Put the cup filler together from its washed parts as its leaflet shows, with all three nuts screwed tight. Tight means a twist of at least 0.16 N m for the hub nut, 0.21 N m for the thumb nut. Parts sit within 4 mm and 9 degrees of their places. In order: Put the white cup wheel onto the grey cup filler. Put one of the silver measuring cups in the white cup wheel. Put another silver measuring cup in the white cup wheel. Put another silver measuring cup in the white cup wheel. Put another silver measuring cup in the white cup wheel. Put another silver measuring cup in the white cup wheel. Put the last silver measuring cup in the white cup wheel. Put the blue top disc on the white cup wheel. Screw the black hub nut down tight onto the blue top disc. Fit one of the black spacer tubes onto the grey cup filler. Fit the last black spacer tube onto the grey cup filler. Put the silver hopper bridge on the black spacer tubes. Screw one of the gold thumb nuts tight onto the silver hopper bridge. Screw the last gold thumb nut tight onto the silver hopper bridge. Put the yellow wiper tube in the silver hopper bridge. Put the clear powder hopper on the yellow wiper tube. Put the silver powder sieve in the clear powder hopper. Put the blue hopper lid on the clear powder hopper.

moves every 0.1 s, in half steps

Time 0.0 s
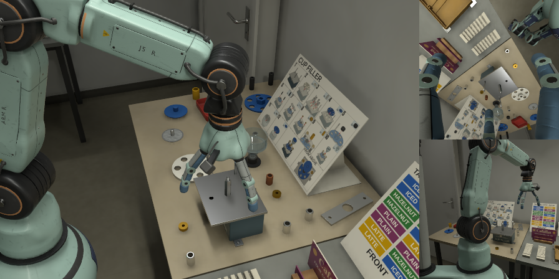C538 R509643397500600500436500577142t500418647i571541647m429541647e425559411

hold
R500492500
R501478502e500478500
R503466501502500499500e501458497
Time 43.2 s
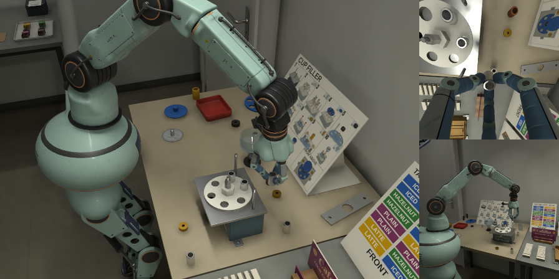C538 R539681443506599508599495490016t500484646i514508646m486508646e473578483

R409460487499508503500
R423500490499508503500
R444542492501506504500
R472562495499506506500
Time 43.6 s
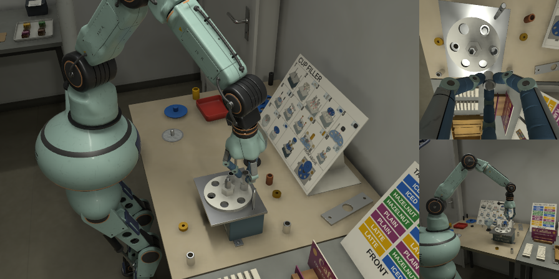C538 R522681441505600508599496485016t500484646i514508646m486508646e464570484

R492562498
R498552501498502501500
R500538500500502500500
R500520500
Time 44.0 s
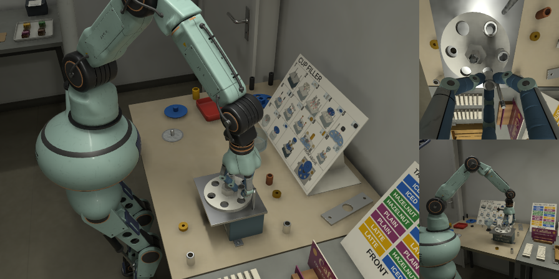C538 R521692441504600507598498483016t500484646i514508646m486508646e468575481

hold
hold
hold
R500506500
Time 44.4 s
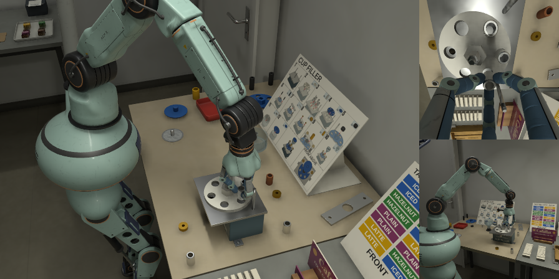C538 R521693441504600507598498482016t500484646i514508646m486508646e468575481

R500514500
R500514500
R500508500
R500508500
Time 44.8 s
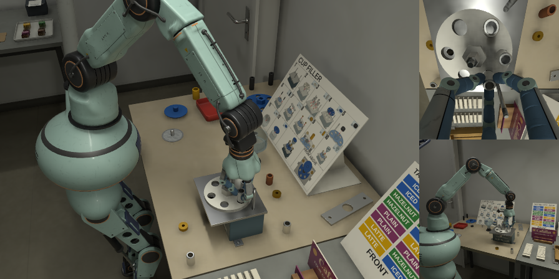C538 R521695441504600507598498482016t500484646i514508646m486508646e469576480

R500510500
R500514500
R500514500
R500508500
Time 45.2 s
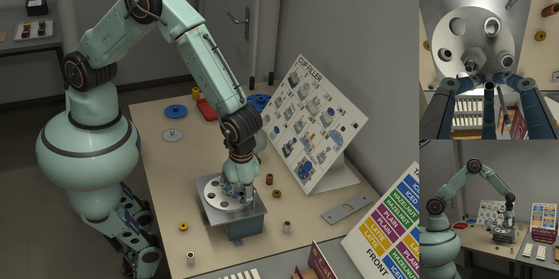C538 R521698441504600507598498482016t500484646i514508646m486508646e470577479

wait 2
Rt500506497i492496496m508494496
Rt500499500i499500500m501500500
Rt500498500i502501500m498501500
Rt500496500i503502500m497502500
Ri503502500m497502500
R500502500t500497500
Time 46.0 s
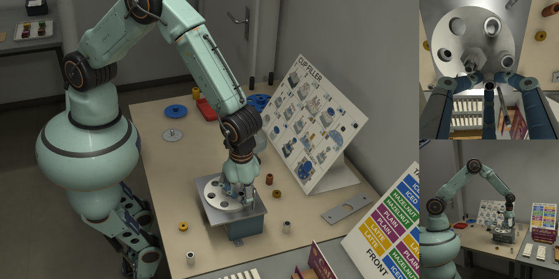C538 R521698441504600507598498482022t500481646i516509646m484509646e470577479

Rt500498500i502501500m498501500
Rt500498500i502501500m498501500
hold
hold
hold
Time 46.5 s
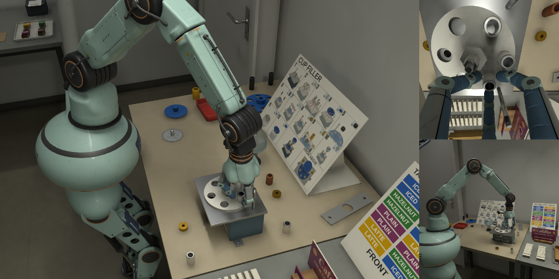C538 R521698441504600507598498482029t500478646i519511646m481511646e470577479

R500482500
R500460500i500501500
R500436500498508501500
R499422503498516501500
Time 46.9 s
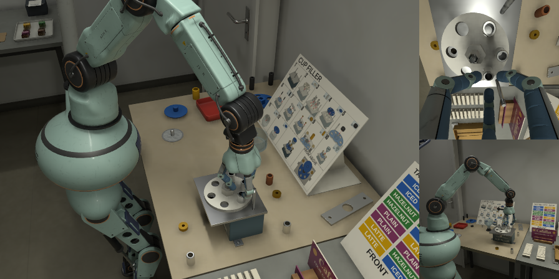C538 R521688441504600506598498478029t500478646i519512646m480511646e467574482

R501410516498520501500
R505414535498524501500t500497500i503501500m498502500
R514448566501526502500
R519488591501524502500
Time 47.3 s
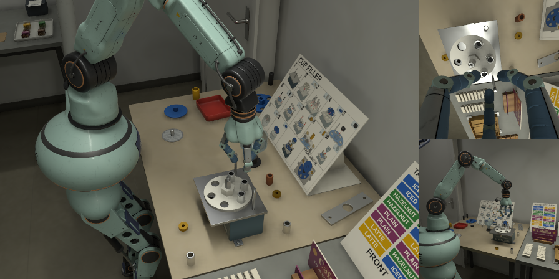C538 R523674452504600505592498461034t500475646i522512646m479513646e461565491

R522512606499524503500
R522522606498526501500m499500500
R521524605500526500500
R520524603501526502500
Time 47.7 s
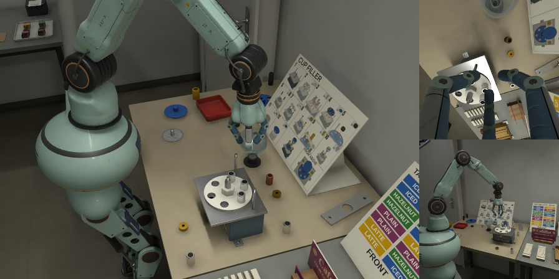C538 R528678475504600503583498444035t500475646i522513646m478513646e462563501

R520524603501526502500
R521524605501526502500
R521522605500524500500
R521522605500524500500
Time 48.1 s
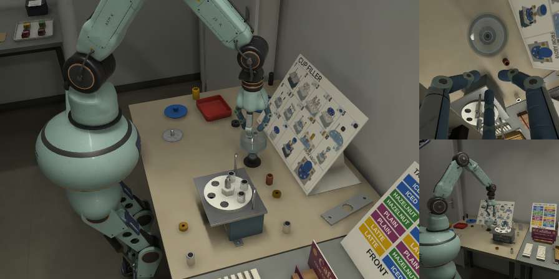C538 R532683498503600501571498430035t500475646i522513646m478513646e465564510

R520524603501526502500
R521524605501526502500
R521524605501526502500
R520524603501526502500
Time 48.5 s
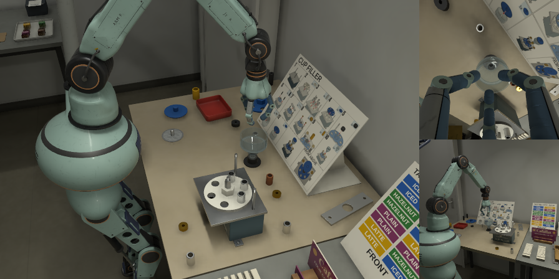C538 R536689520502600500556499417035t500475646i522513646m478513646e470567519

R519532598501524502500
R520542593501524502500
R515562572501524502500
R510578546500524500500
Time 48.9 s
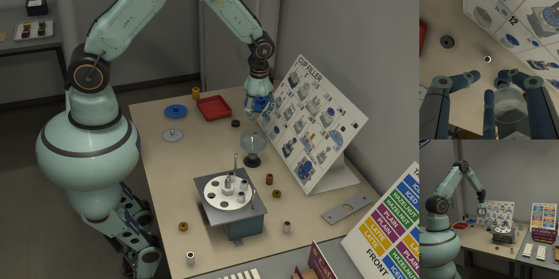C538 R540700538500600500540499408035t500475646i522513646m478513646e478574528

R506578520500520500500
R502568506502516499500
R500554500502510499500
R499538498
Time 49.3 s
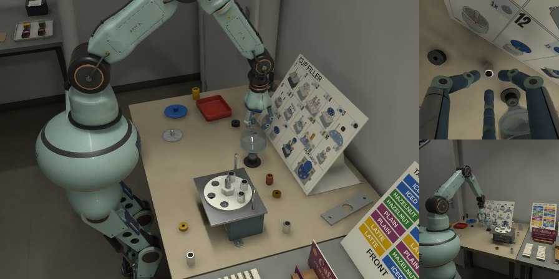C538 R540714540500600500530500405035t500475646i522513646m478513646e485583531

R499520498500502500500
hold
R500500500
hold
R500504500
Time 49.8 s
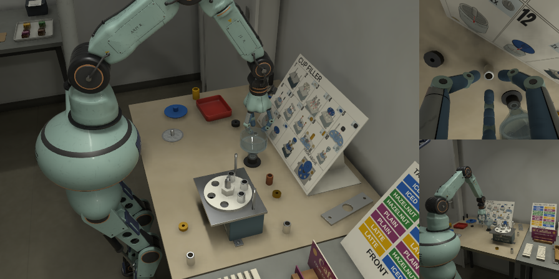C538 R540715540500600500529500404035t500475646i522513646m478513646e486585531

R500516500
R500530500
R501534502
R501530502
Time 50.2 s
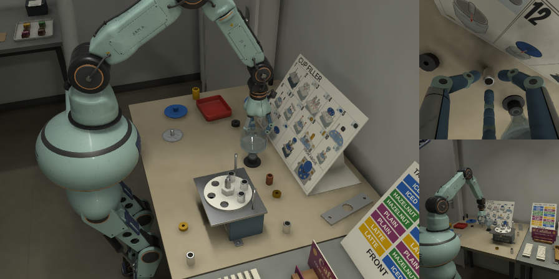C538 R540721540500600500529500404035t500475646i522513646m478513646e489588532

R500518500
hold
hold
Rt500505500i496498500m505497500
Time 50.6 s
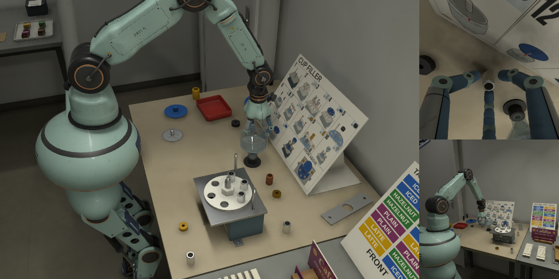C538 R540723540500600500529500404035t500475646i522513646m478513646e490590532

Rt500511500i490495500m510494500
Rm510494500
Rt500505500i495497500m504498500
Rt500503498i495497497m506497497
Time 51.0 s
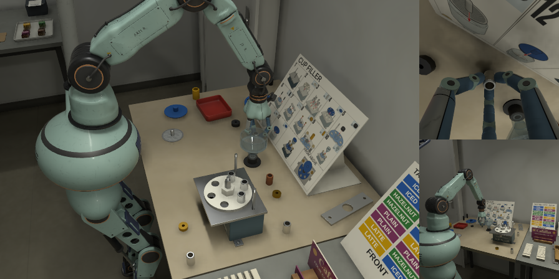C538 R540723540500600500529500404019t500483647i515509647m485509647e490589532

Rt500508495i489493493m512493492
Rt500513493i484490490m517490489
Rt500512494i484491491
Rm515491491
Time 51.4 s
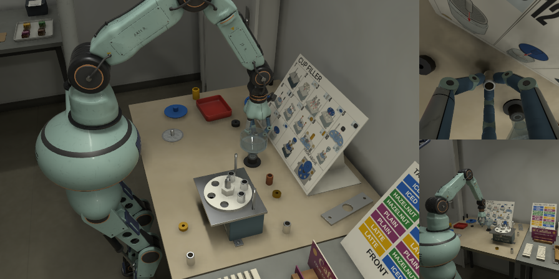C538 R540723540500600500529500404016t500484645i514508646m487508645e490589532

hold
Ri485492491
R500496500
R499482498
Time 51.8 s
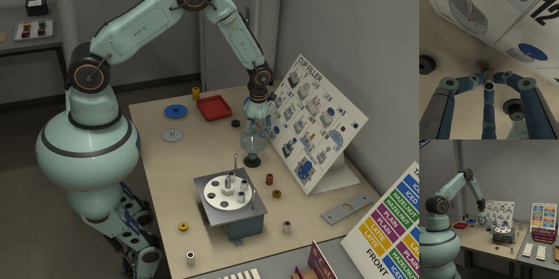C538 R540722540500600500529500404016t500484645i514508645m486507645e490589532

R497462499502504499500
R496438498502514499500
R493420493500522500500
R485406486500528500500
